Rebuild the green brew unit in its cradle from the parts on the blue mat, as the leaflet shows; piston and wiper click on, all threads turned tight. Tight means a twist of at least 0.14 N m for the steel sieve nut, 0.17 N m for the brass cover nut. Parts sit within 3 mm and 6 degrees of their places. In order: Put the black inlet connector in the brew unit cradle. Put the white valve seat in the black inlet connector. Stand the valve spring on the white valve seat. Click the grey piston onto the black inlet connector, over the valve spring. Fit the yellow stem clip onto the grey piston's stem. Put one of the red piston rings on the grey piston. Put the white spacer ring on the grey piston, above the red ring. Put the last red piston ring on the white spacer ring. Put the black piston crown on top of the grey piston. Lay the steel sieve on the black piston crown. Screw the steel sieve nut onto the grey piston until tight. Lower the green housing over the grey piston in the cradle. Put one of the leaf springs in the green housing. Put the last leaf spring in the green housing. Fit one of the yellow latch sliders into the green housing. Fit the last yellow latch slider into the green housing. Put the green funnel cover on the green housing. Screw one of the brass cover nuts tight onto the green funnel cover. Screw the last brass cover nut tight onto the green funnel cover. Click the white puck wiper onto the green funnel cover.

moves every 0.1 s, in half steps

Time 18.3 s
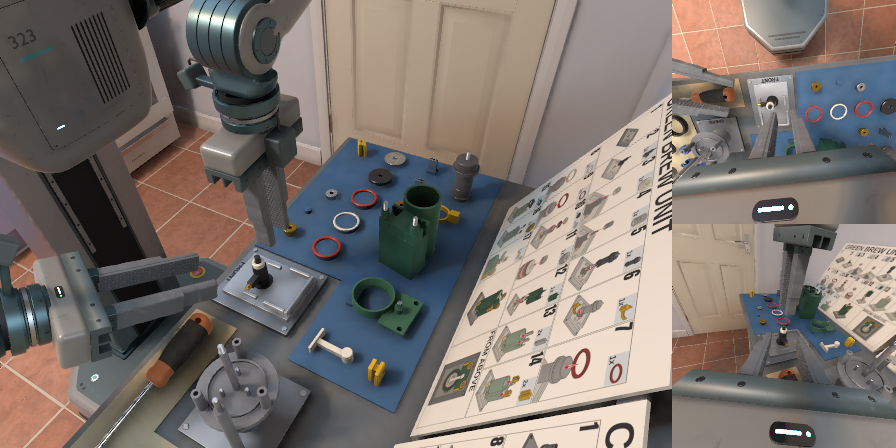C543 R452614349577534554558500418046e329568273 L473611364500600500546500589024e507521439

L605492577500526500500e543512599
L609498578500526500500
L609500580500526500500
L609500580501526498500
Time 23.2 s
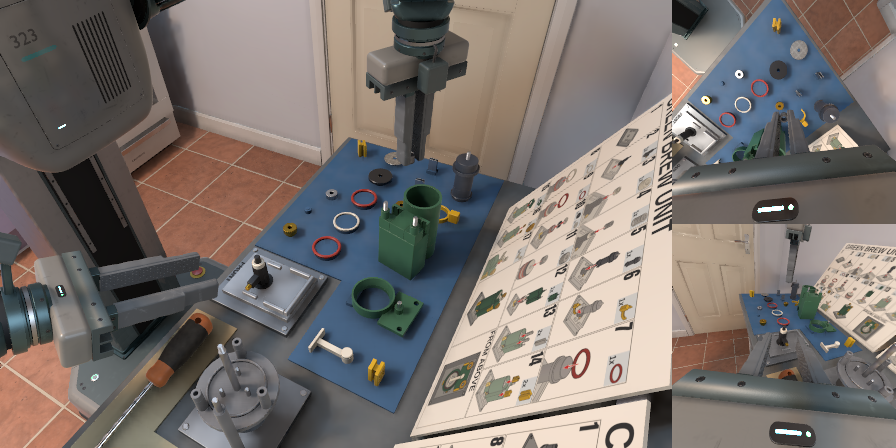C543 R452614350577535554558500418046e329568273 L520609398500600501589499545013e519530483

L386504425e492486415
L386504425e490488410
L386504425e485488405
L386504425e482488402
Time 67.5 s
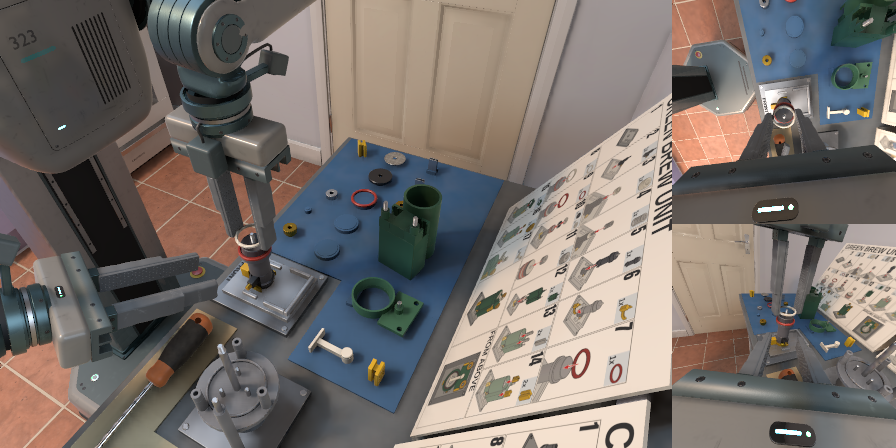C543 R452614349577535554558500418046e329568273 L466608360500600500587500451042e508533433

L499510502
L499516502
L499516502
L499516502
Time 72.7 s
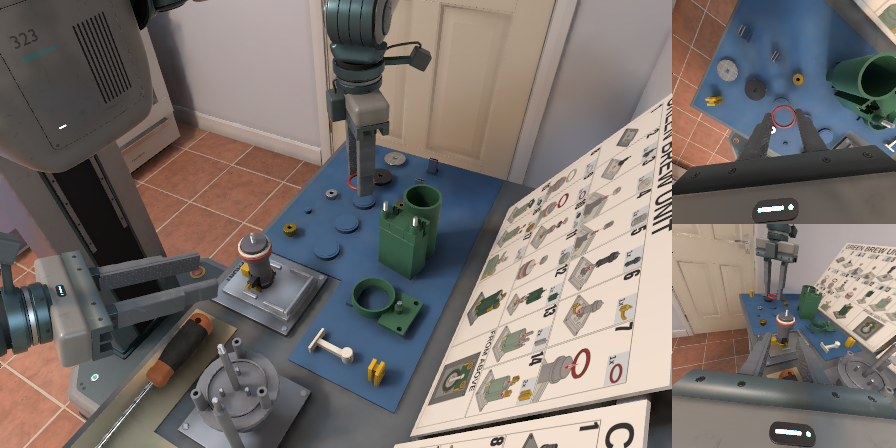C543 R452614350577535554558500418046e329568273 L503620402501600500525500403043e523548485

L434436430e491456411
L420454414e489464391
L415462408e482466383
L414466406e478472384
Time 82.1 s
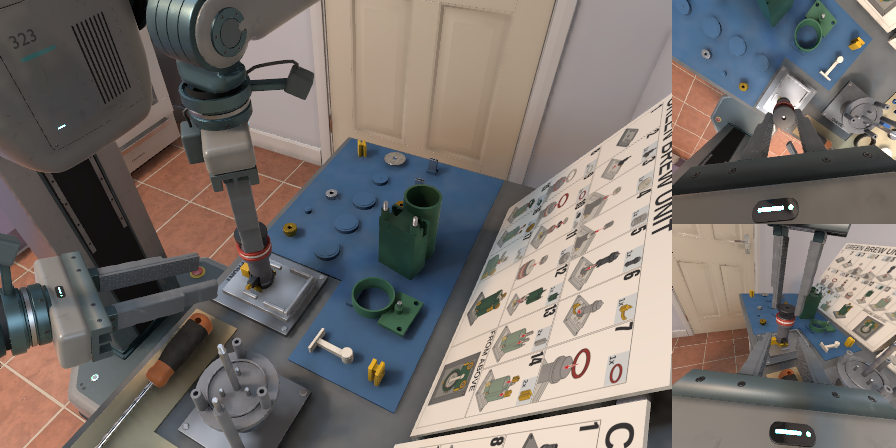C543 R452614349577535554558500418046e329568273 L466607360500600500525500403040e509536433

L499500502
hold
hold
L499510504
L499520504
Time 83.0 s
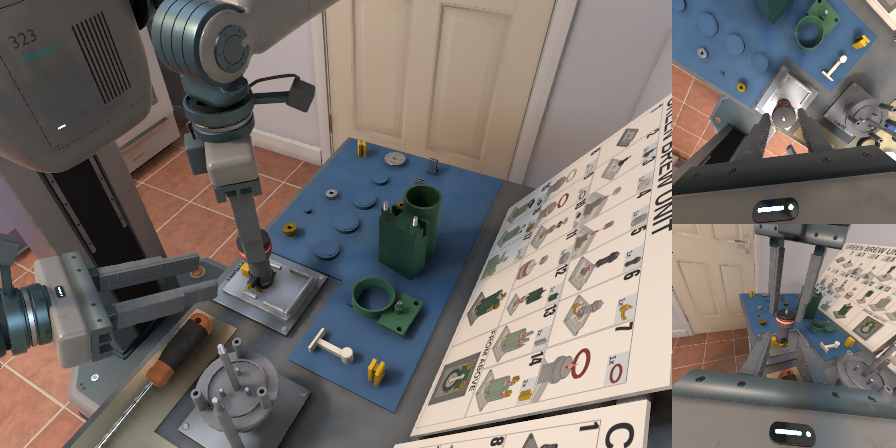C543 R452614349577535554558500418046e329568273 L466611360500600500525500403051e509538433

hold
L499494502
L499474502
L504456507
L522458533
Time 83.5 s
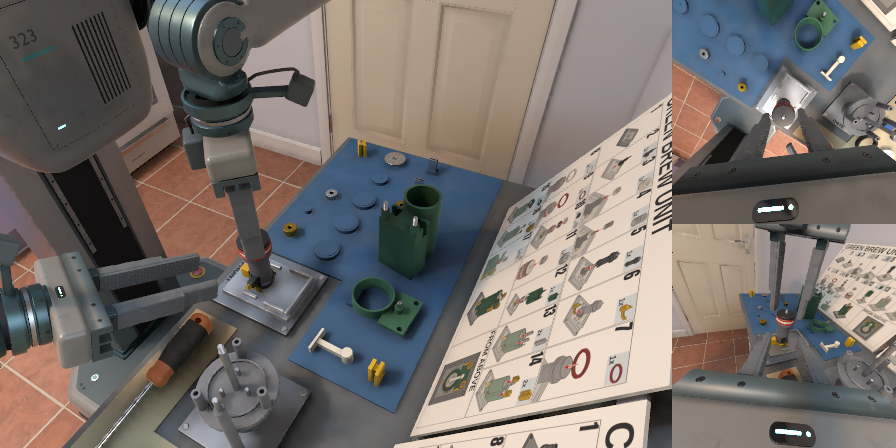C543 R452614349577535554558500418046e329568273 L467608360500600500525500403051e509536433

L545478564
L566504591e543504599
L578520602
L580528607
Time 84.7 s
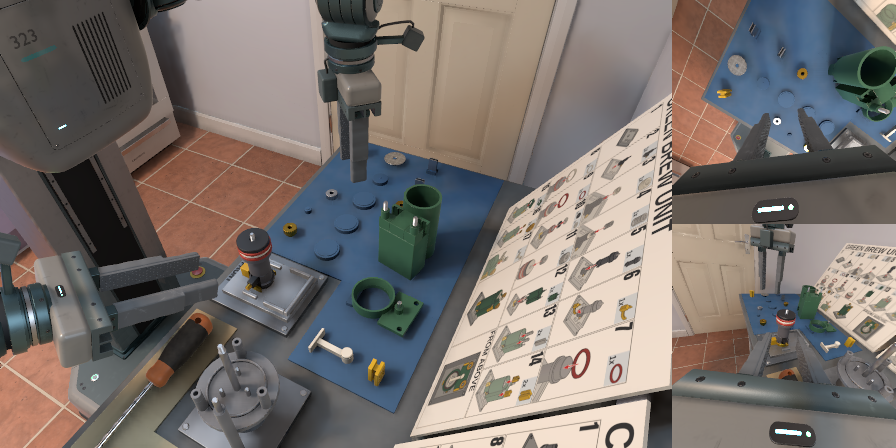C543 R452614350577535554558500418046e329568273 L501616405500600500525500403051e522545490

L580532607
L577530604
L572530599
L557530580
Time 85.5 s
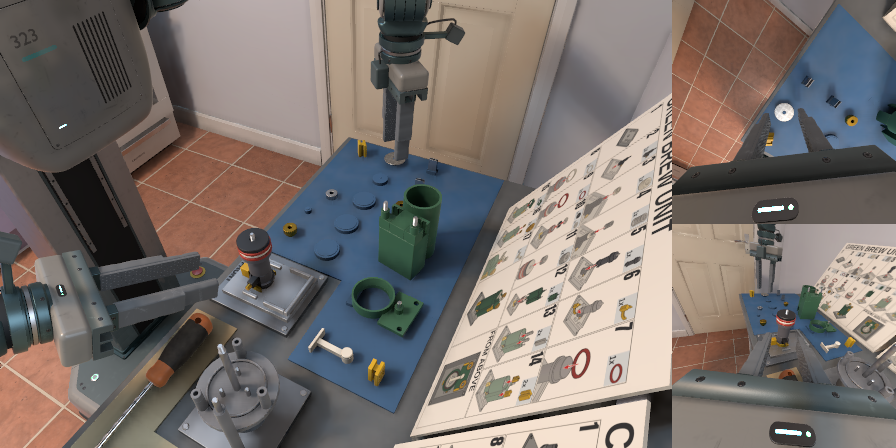C543 R452614350577535554558500418046e329568273 L521627432500600500525500403051e517554517

hold
hold
hold
L498512499
L498526499e502506492
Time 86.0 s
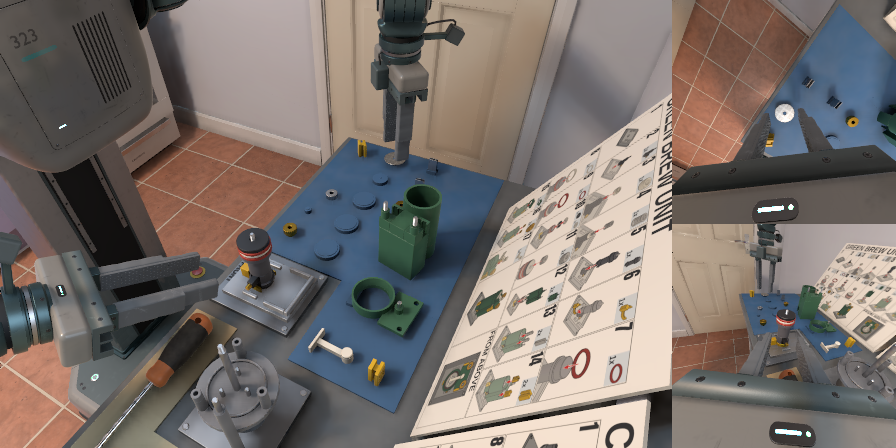C543 R452614350577535554558500418046e329568273 L521627432500600500525500403051e517554517

L498536499
L500532500
L500520500
hold
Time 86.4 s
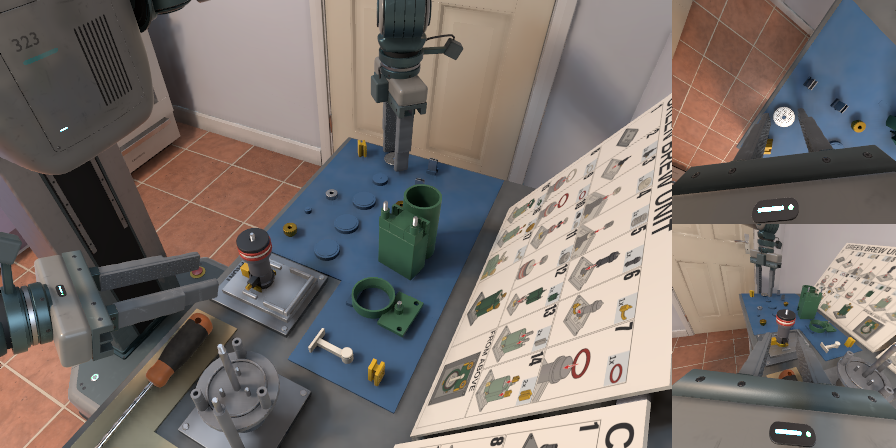C543 R452614350577535554558500418046e329568273 L521633432500600500525500403051e517555516

hold
hold
L498498501498500499482
hold
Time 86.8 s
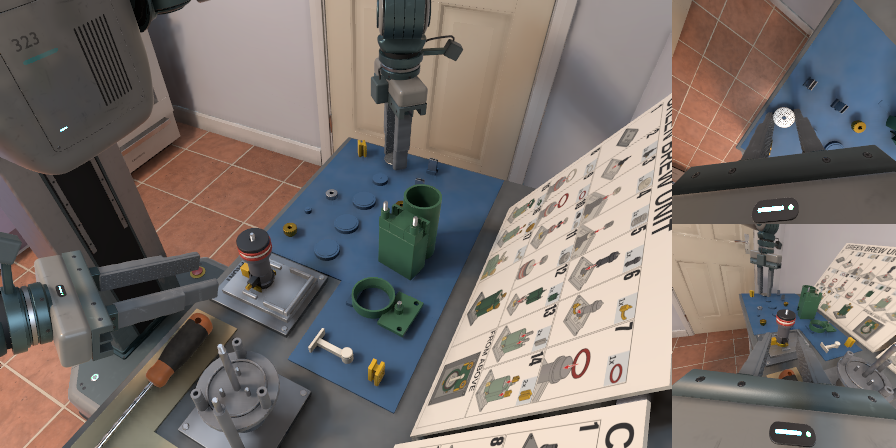C543 R452614350577535554558500418046e329568273 L521633432500600500525500403038e517556516

hold
hold
L499496502500500500494
L499476502
L495454496
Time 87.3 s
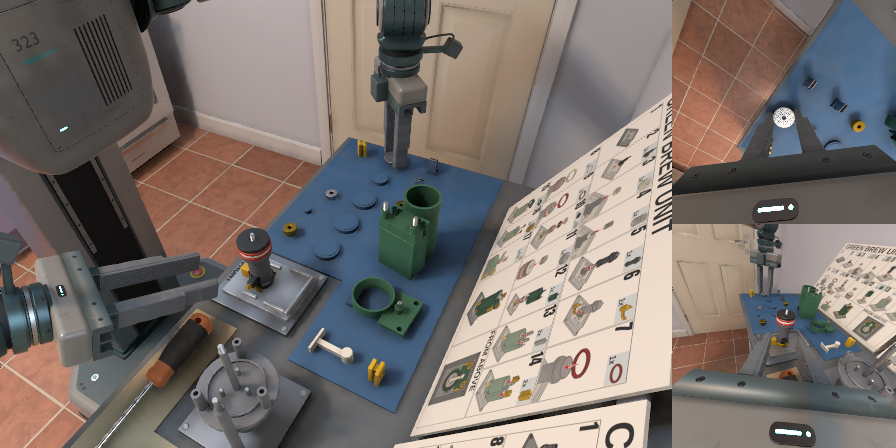C543 R452614350577535554558500418046e329568273 L521632432500600500525500403038e517555517

L476440473
L453440444
L434450417
L423458402e523466386
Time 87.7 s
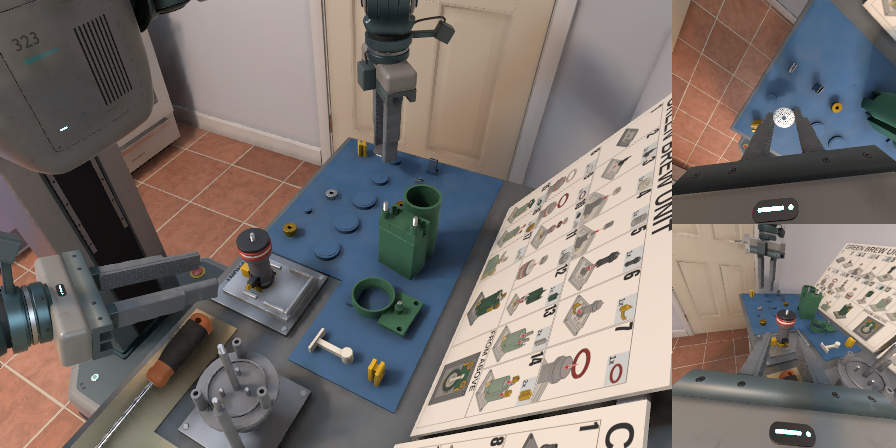C543 R452614350577535554558500418046e329568273 L514622422500600500525499403038e519551510

L419464397
L417466396
L415466396
L417464396
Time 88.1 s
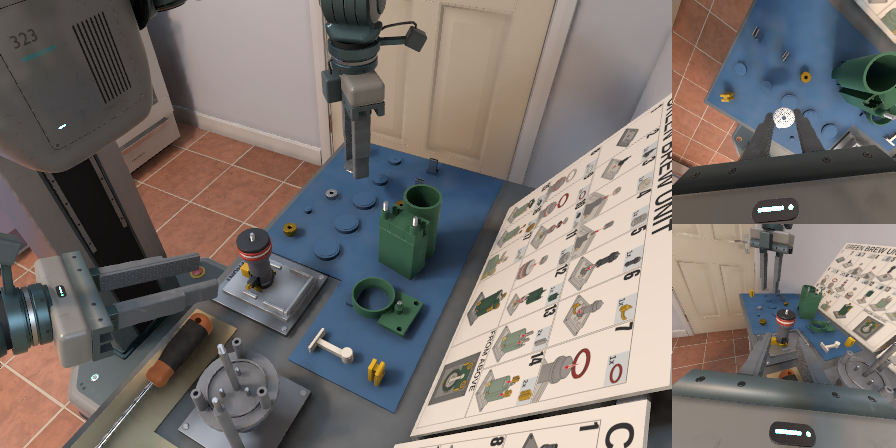C543 R452614350577535554558500418046e329568273 L501617405500600500525500403038e522546489

L417464396e494466372
L417466396
L417466396
L417466396
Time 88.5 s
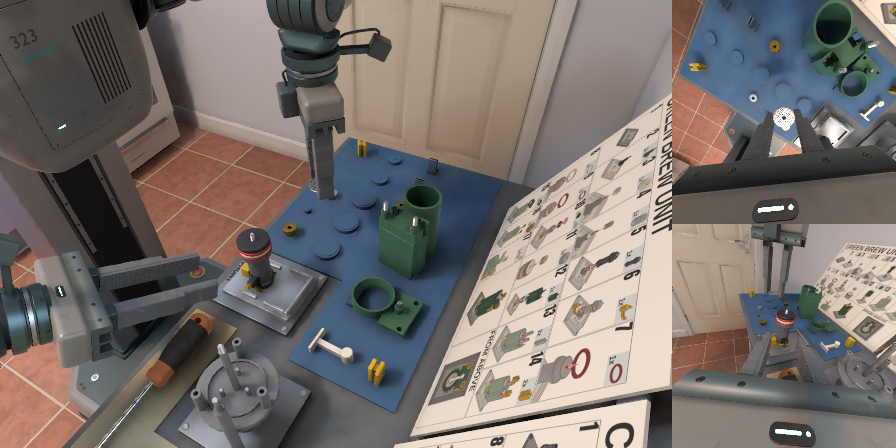C543 R452614350577535554558500418046e329568273 L489612389500600500525500403038e521540468

L417464396
L416466398
L419466401
L426470409e451474391
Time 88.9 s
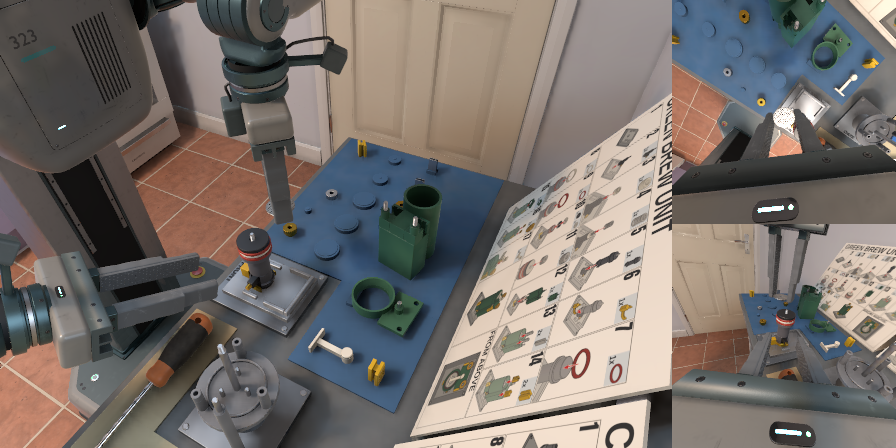C543 R452614349577535554558500418046e329568273 L474606369500600500525500403038e515536446

L440482425e459484414
L455494446
L473502470
hold
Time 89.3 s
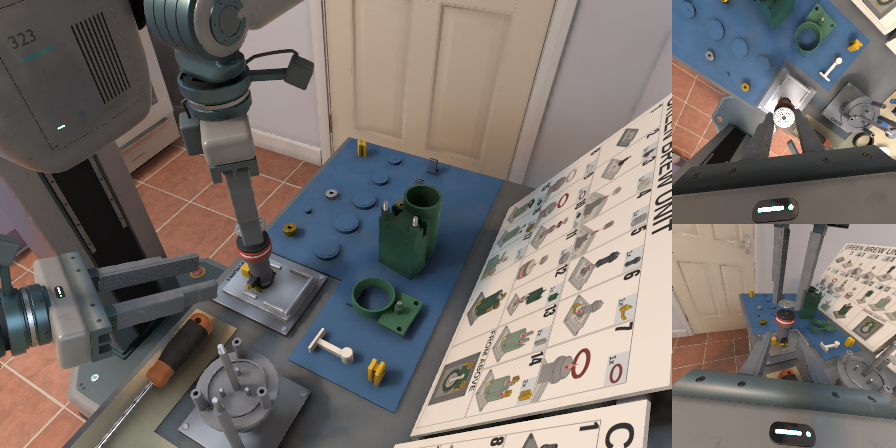C543 R452614349577534554558500418046e329568273 L467605360500600500525500403038e509534434

hold
hold
hold
L499506502
L501514502
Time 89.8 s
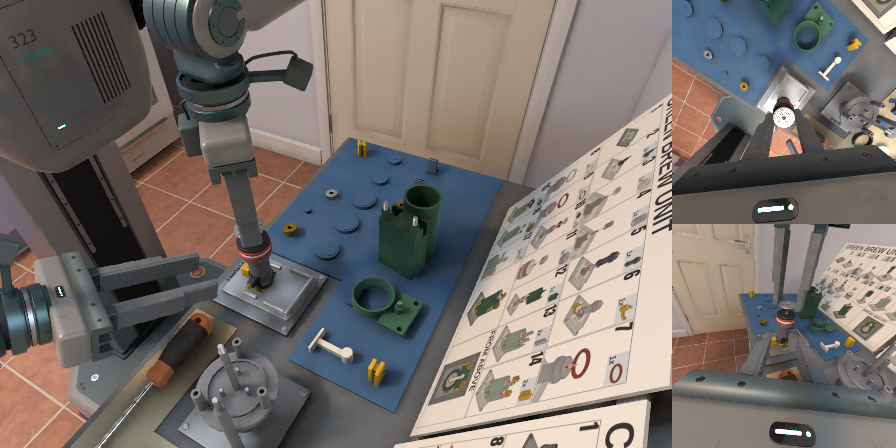C543 R452614350577535554558500418046e329568273 L466605360500600500525500403038e509534434

L501518504
L501516504
L499510504
hold
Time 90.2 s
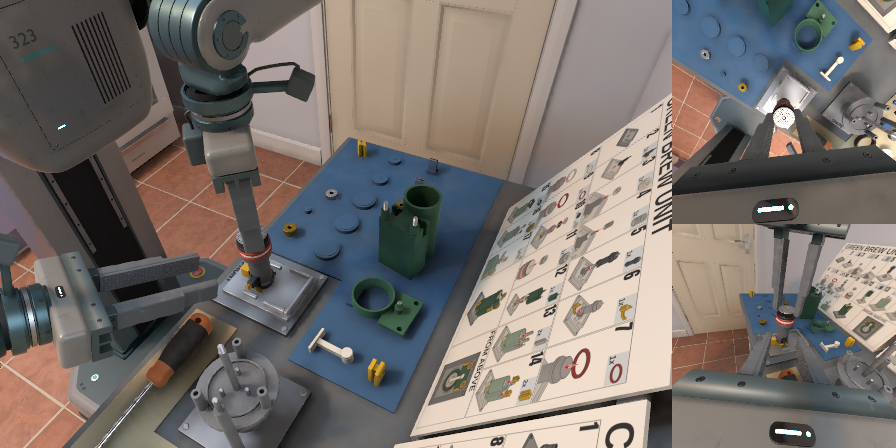C543 R452614349577535554558500418046e329568273 L467608360500600500525500403038e509536434

hold
hold
L499502502
L499504502
hold
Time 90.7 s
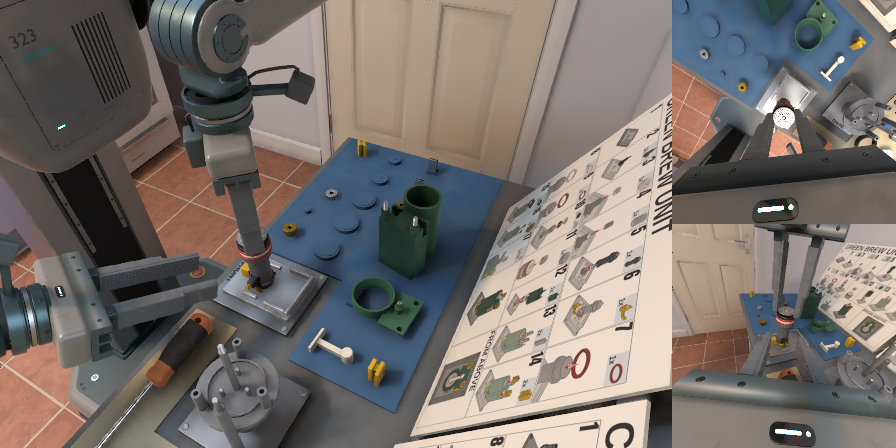C543 R452614350577535554558500418046e329568273 L467609360500600500525500403038e509536433

L499502504500500500511
hold
hold
hold
L499494502
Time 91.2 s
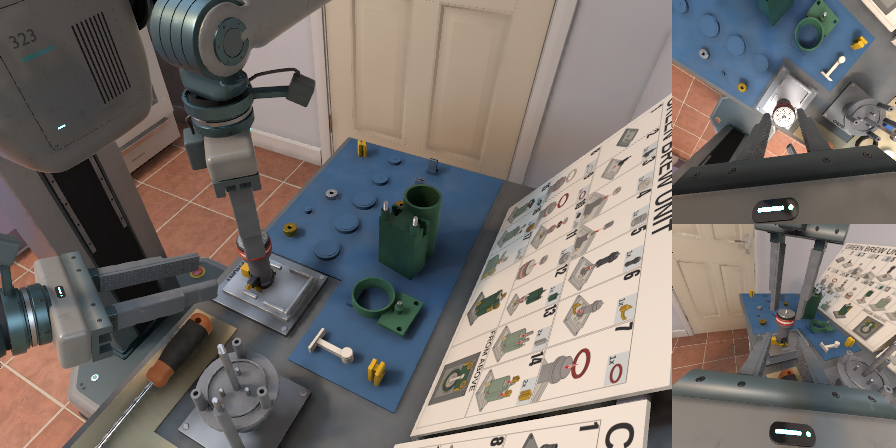C543 R452614349577535554558500418046e329568273 L467609360500600500525500403049e509537433

L499474502
L502456507500496500500
L513462528500472500500
L526486555500444500482
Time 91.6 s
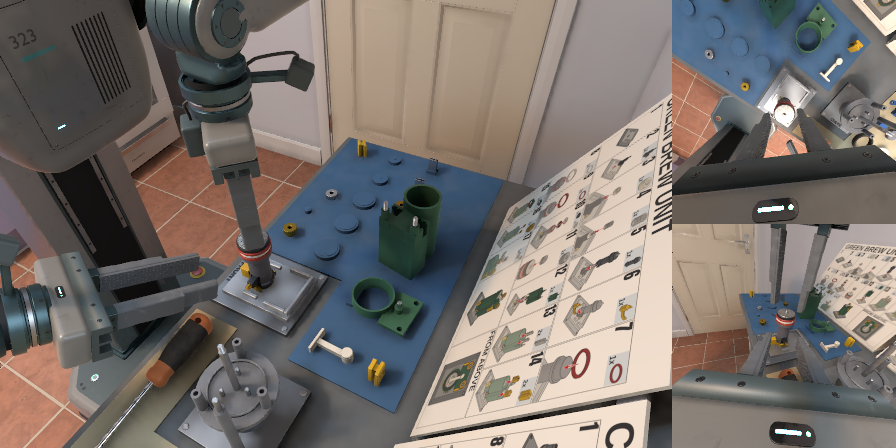C543 R452614349577534554558500418046e329568273 L467604361500600500528500404049e509534435

L538514579500422500500
L545530591500410500500e534498586
L549540594500406500500e533500592
L547542594500404500500
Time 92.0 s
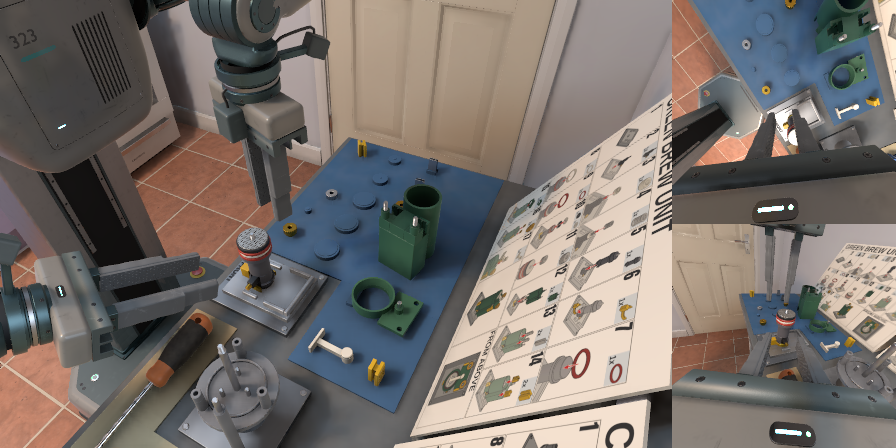C543 R452614350577535554558500418046e329568273 L473607372500600500564500423031e515533449

L547542594500404500500
L546542596500404500500
L546542596500406500500
L546544596500406500500
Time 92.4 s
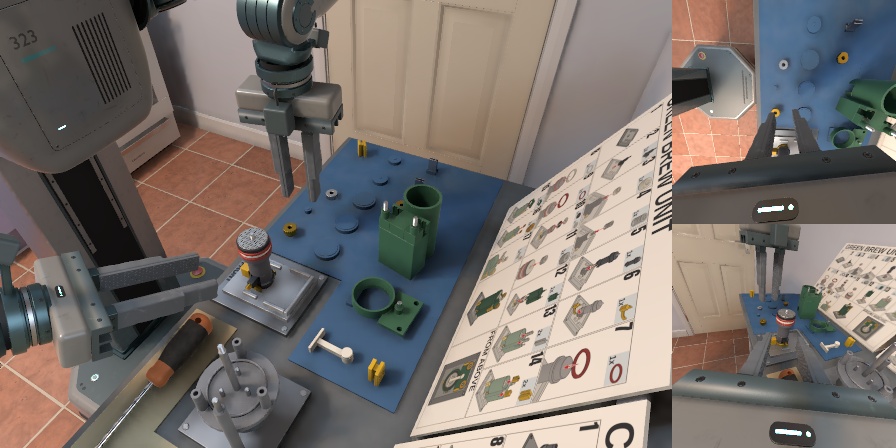C543 R452614350577535554558500418046e329568273 L482615390501600500597499475031e519535465

L547542594499406502500e514518599
L545542591500408500500
L537540577500424500500
L526540557500442500500
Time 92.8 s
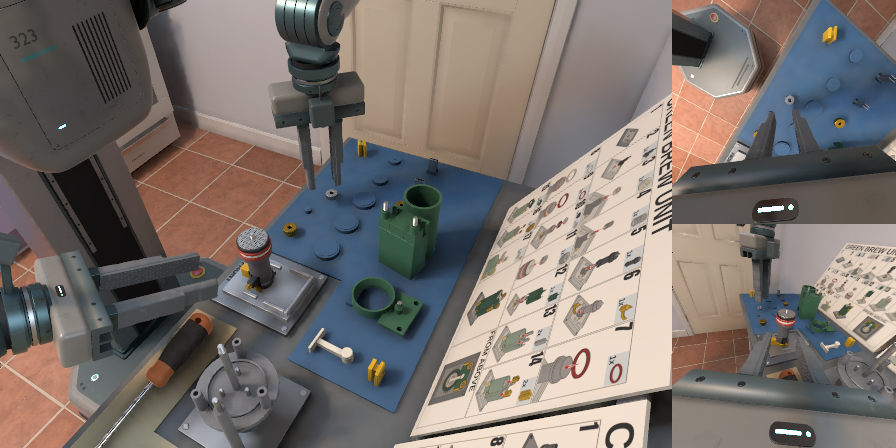C543 R452614350577535554558500418046e329568273 L489623404500600499596500527031e521538482

L516528533502466501500
L506514516
hold
hold
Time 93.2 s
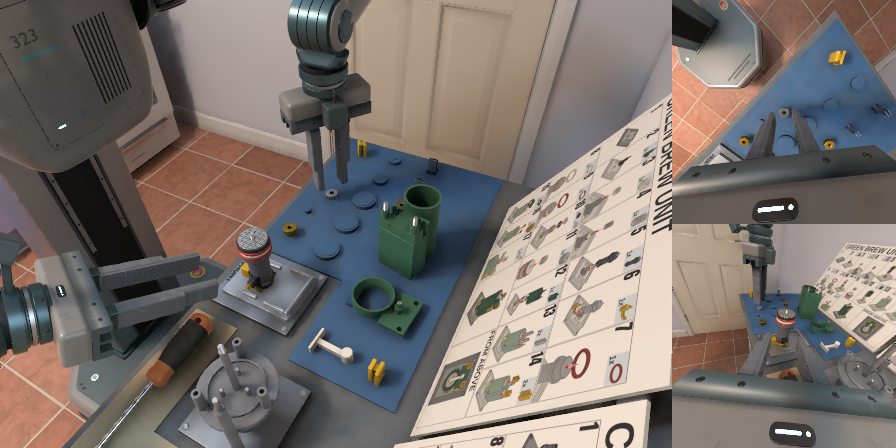C543 R452614350577535554558500418046e329568273 L491626408500600500591500541031e521540485

hold
hold
L501516502
L501532502
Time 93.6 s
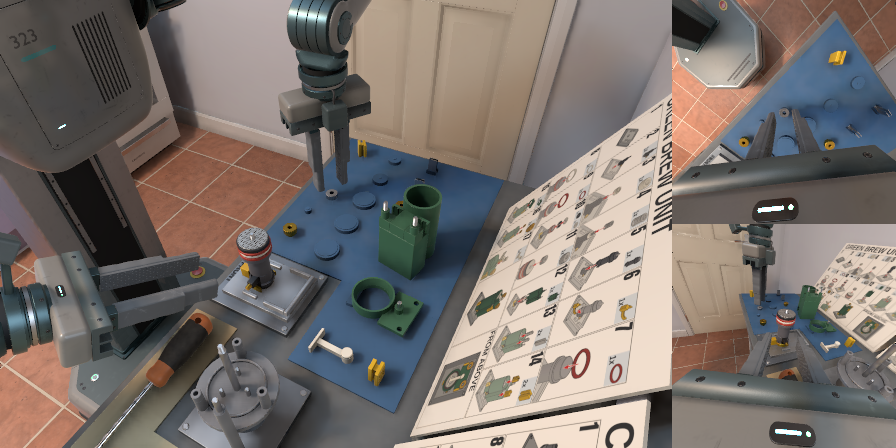C543 R452614350577535554558500418046e329568273 L491628408500600500591500541031e521540485

L499542502
L499536502
L499522502498500499500
L499510504
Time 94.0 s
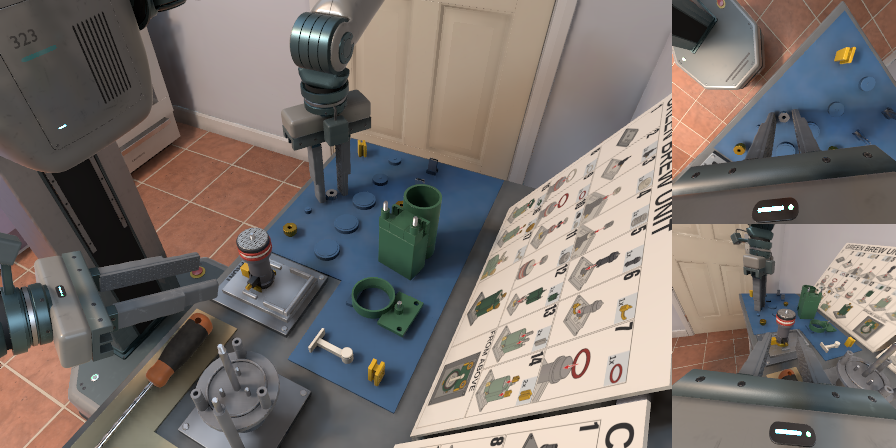C543 R452614350577535554558500418046e329568273 L491633408500600500591500541031e522545484

hold
L499500502500500500482
hold
hold
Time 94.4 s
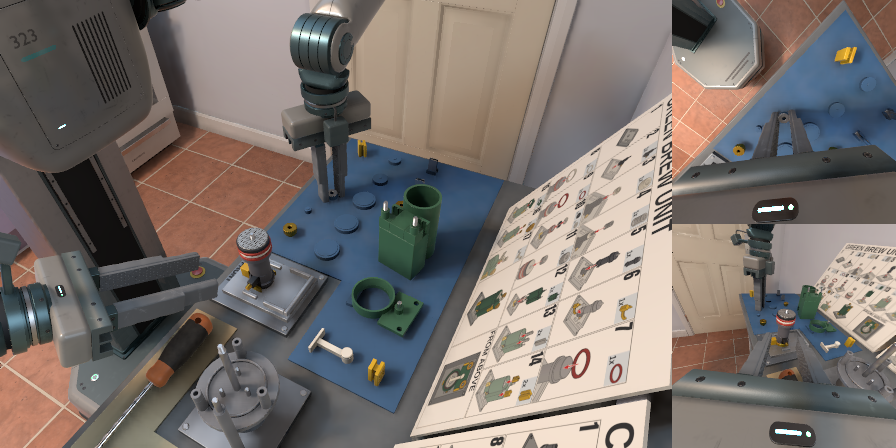C543 R452614350577535554558500418046e329568273 L491634408500600500591500541019e522545485

hold
R501500504 L499496502
R515506514 L499480504e498484501
R529512524 L499462504500500500490e495474503
R542518534 L492448492500488500500e494464492
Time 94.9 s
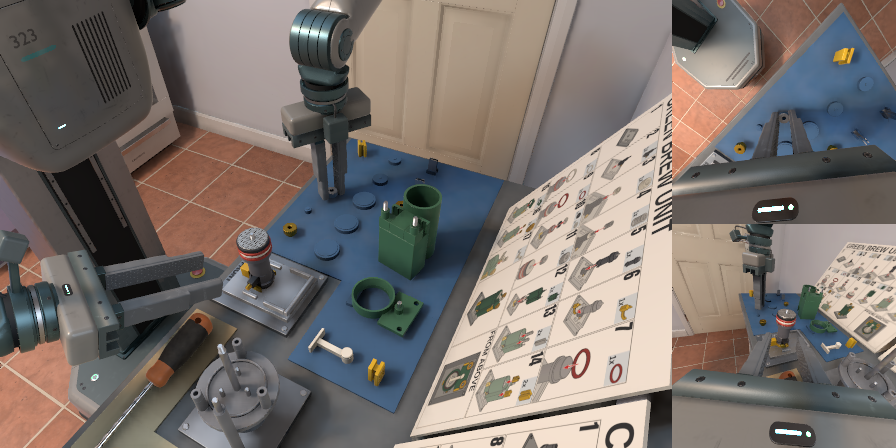C543 R454615351576535554558500419046e332570273 L491631408500600500591500541018e522543485

R551522539501500498500 L480442467500464500500e493460465
R555522540 L466440441500438500500e490456431
R554522538 L459444422500418500500e486452409
R547520534 L454448413500408500500
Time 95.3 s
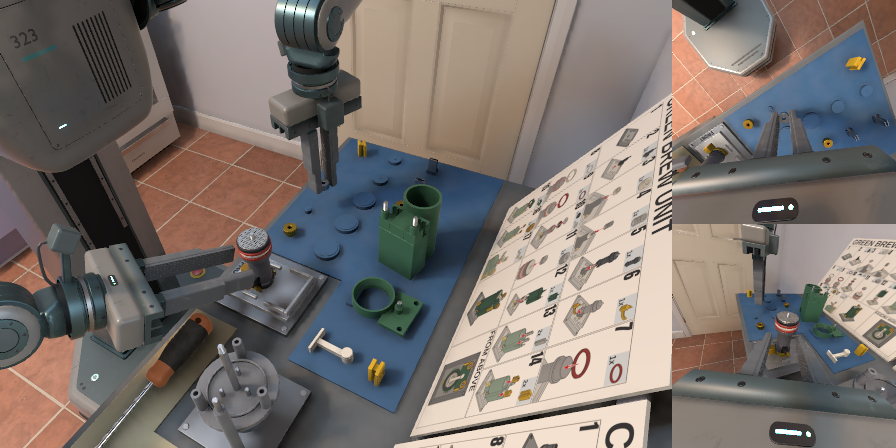C543 R463619357576534555558500419046e343582273 L487622401500600500576500565018e520536476

R538516529 L450452410498404499500
R527512522 L450452411498402499500
L450452411498402499500
R506502508 L452452412498402499500e460452406
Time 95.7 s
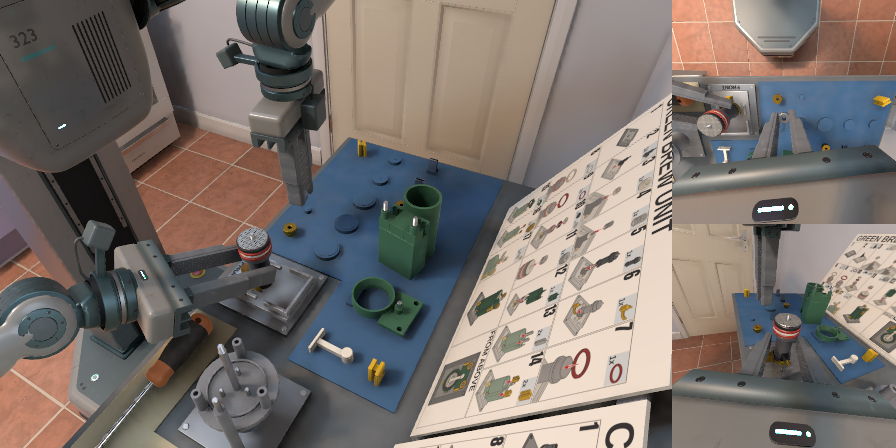C543 R468621361577534555558500419046e349589274 L480614385500600500530500595018e516528459

R501498504 L450452410498404499500e453448406
R499498504500500500474 L450454411498404501500e448448411
L452454412498404501500e445452414
L456460419498410501500e447460421
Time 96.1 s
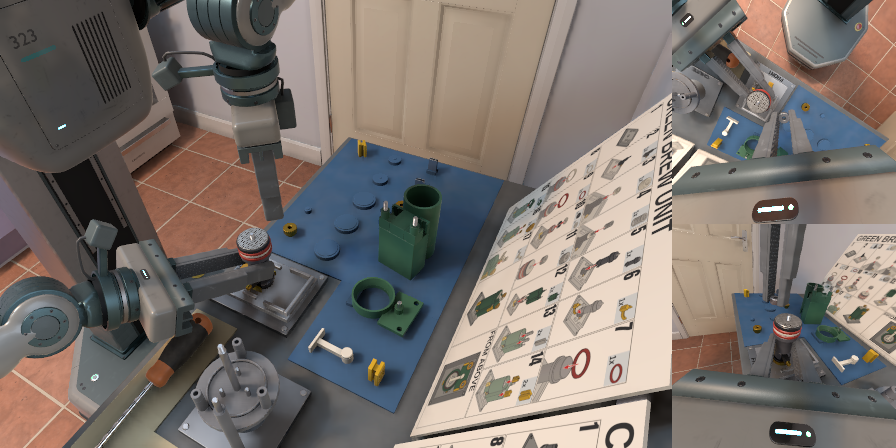C543 R469621361577534555558500419029e350590274 L472607370500600500475500597018e508519444

L462474434500426500500
L473488453500446500500
L486496475
hold
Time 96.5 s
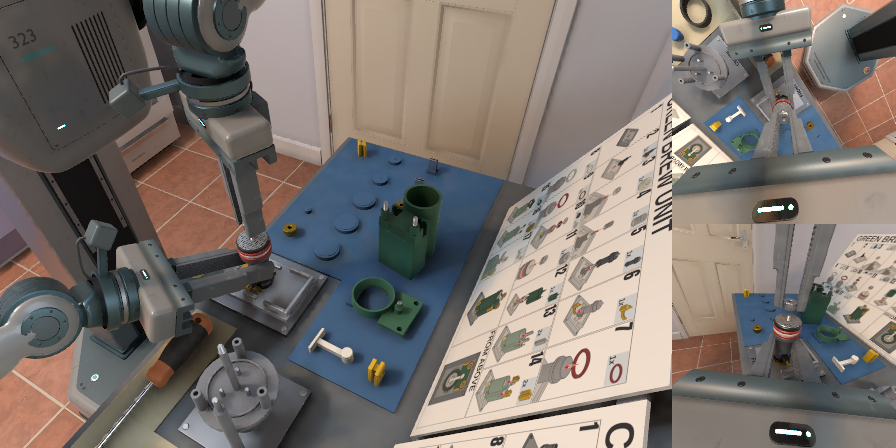C543 R468621361577534555558500419029e350590274 L467604361500600501444500583018e501515435

L498498499498496499500
hold
hold
L499498504
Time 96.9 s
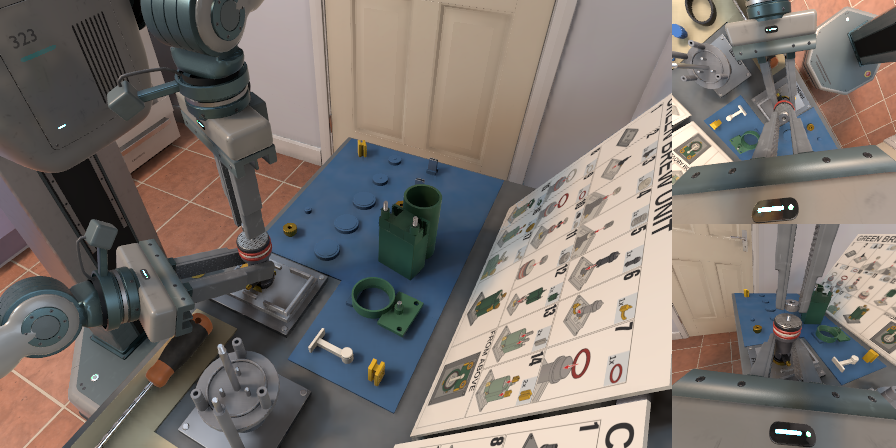C543 R469621361577534555558500419029e350590274 L466604360500600500441500581018e501514434

hold
L499504502
L499510502
L499518502
L499518502
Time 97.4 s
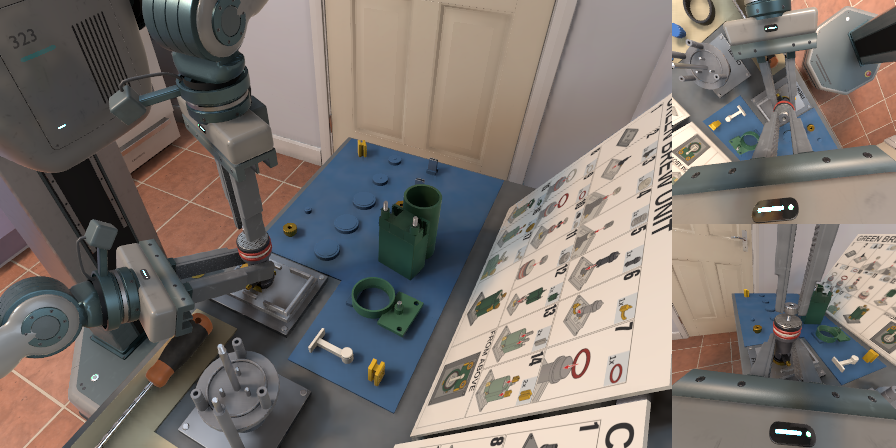C543 R469621361577534555558500419029e350590274 L467605360500600500441500581018e501515434

hold
hold
R499498504 L499500502
hold
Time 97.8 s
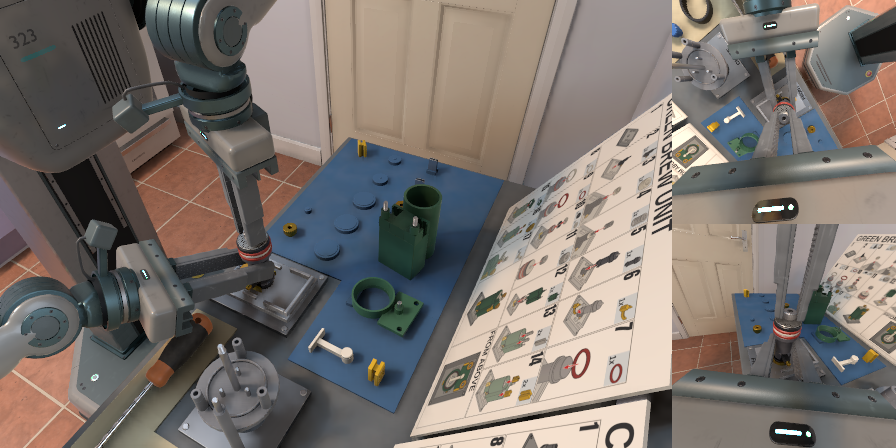C543 R469621361577534555558500419029e350590274 L466607360500600500441500581018e502516434

L499498502
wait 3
L499500502498520499500
L499500502500562500500
L499500502500604500500
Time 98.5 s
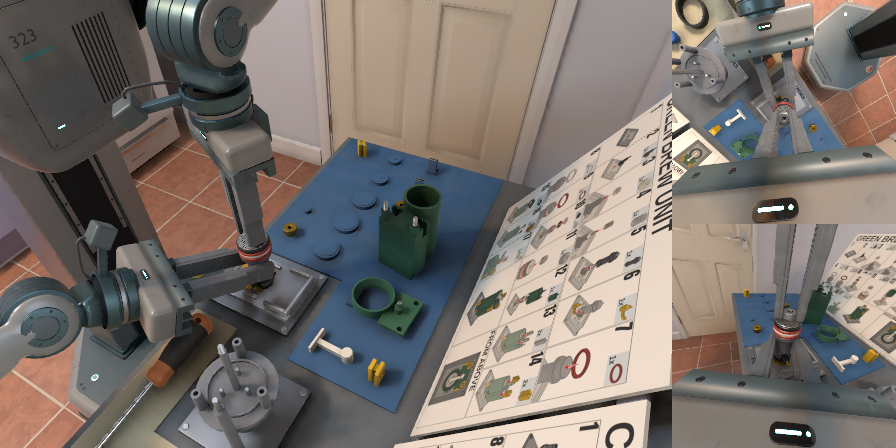C543 R469621361577534554558500418029e350590274 L466607360500600500450500587018e502517434

L499500502500630500500
L499500502498638499500
L499500502498640499500
L499500502498640499500
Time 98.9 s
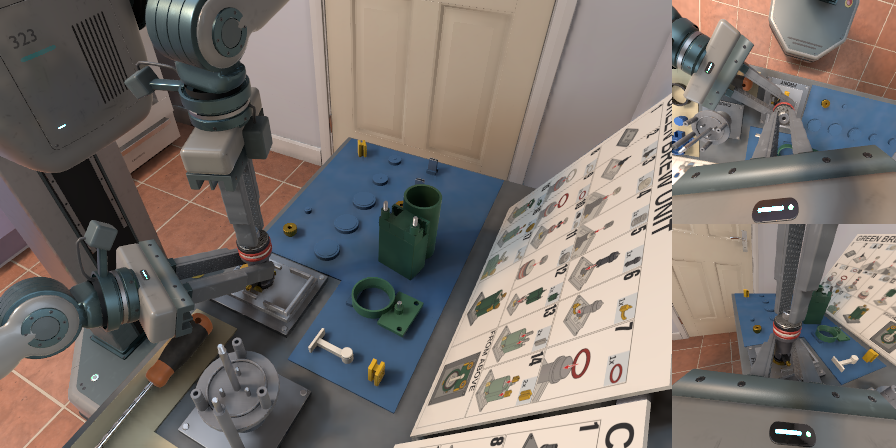C543 R469621361577534555558500418029e350590274 L466607360500600500524500597018e505524434

L499500502500640500500
L499500502500640500500
L499500502500640500500
L499500502500640500500
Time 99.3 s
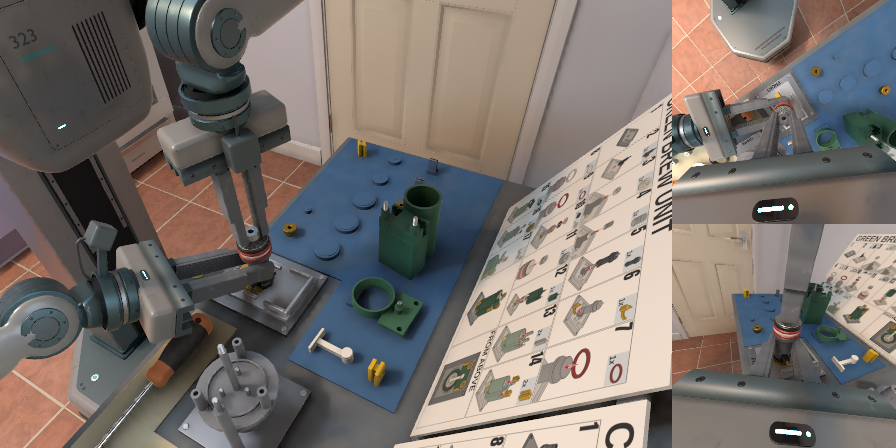C543 R469621361577534555558500418029e350590274 L467607360500600500587500550018e508531433

L499500502500640500500e509532498
L499500502500640500500
L499498502500640500500
L499498502500640500500
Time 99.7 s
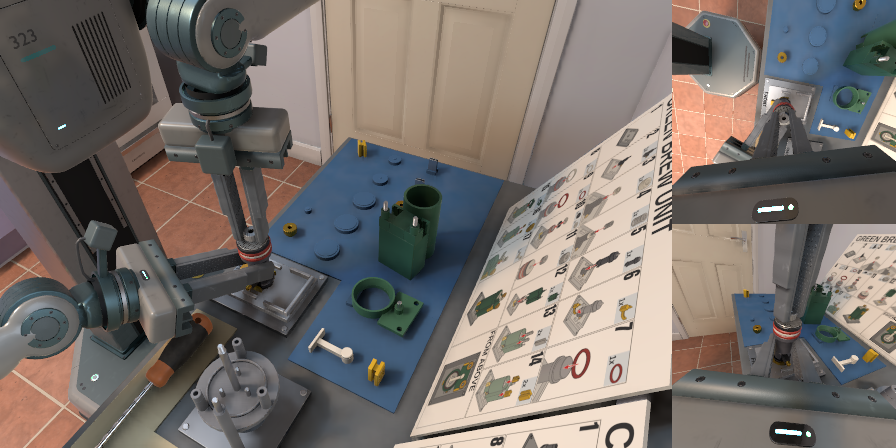C543 R469621361577533555558500418029e350590274 L467607360500600500596500472018e509536433

L499498502500640500500
L499500502500640500500
L498498501500642500500
L498498501500642500500e503522497
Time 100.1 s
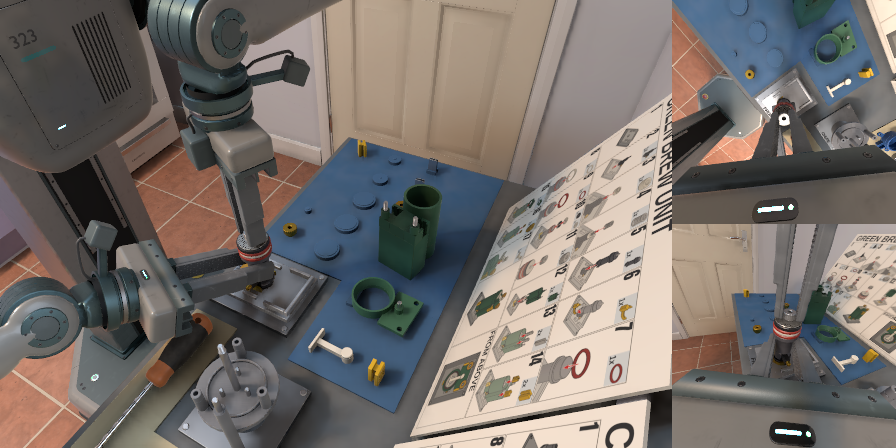C543 R469621361577534555558500418029e350590274 L467607360500600500555500416018e510541433

L498498501498640499500
L498498501498640499500
L499498502500640500500
L499498502500640500500
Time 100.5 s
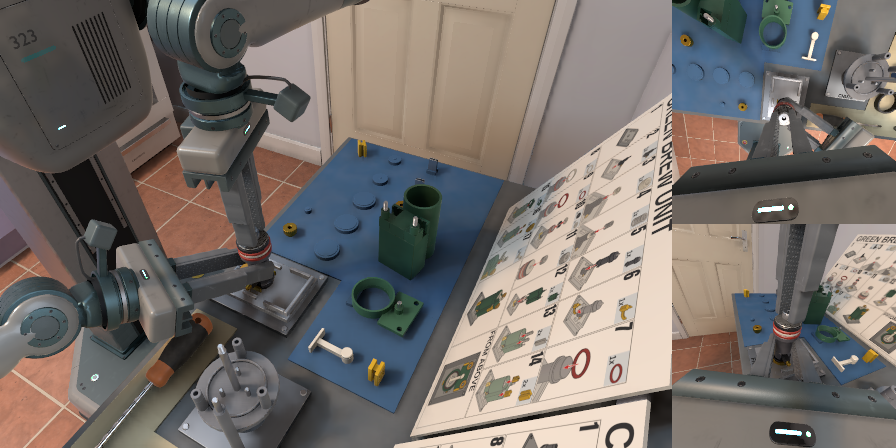C543 R468621361577534554558500419029e350590274 L467607360500600500468500405018e511544432

L499498502500640500500
L498498501500640500500
L498498501498640499500
L499498502498640499500e501512498
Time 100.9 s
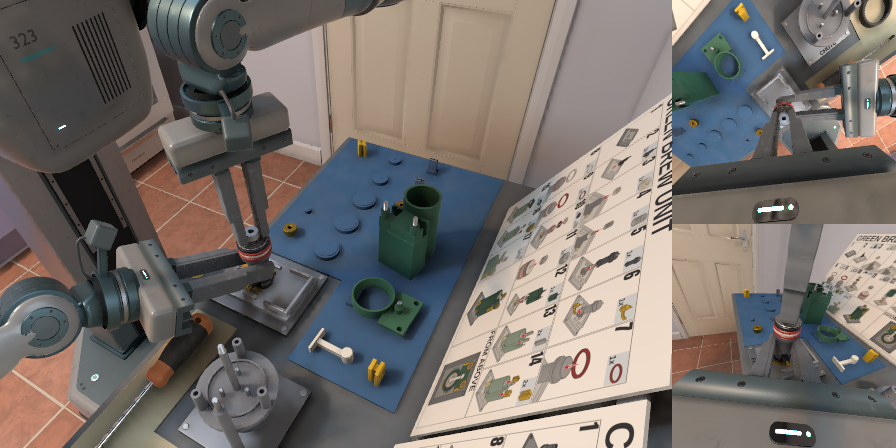C543 R469621361577534555558500419029e350590274 L467607360500600500414500449018e511548432

L499498502498640499500
L499498502500620500500
L499498502500578500500
L499498502500538500510
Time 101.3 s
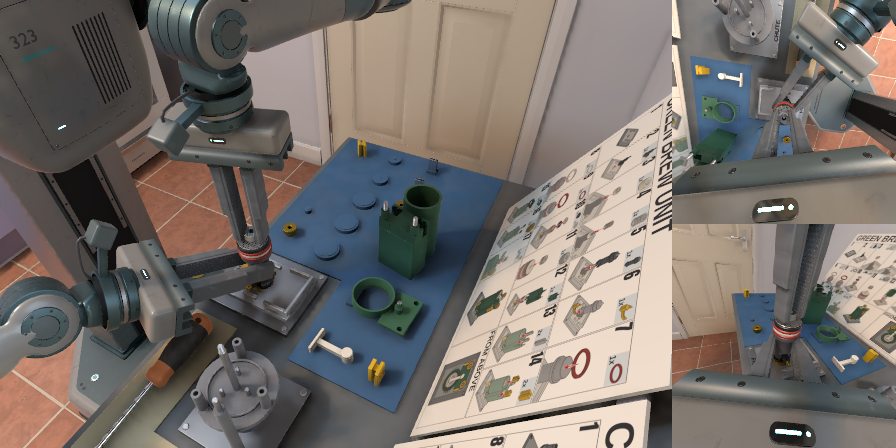C543 R469621361577534554558500418029e350590274 L467607360500600500402500522018e511550431

L499498502500512500509
hold
hold
hold
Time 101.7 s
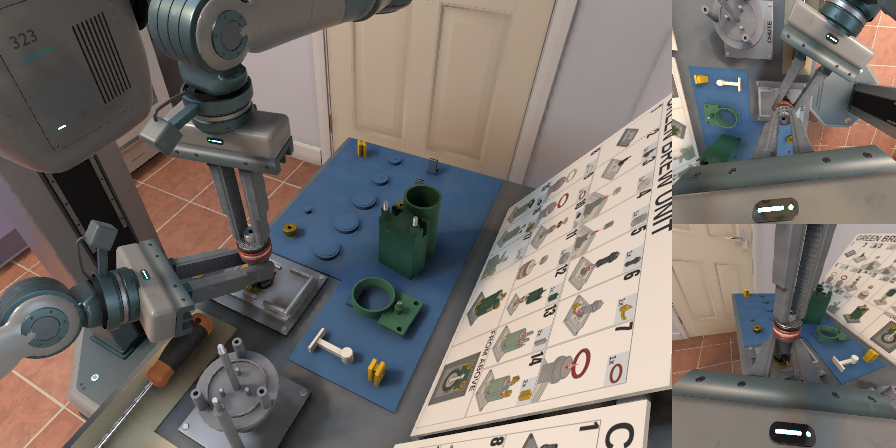C543 R469621361577534555558500419029e350590274 L467607360500600500405500531027e511550431

hold
L499498504498478499500
L499498504498436499500
L499498504500396500500
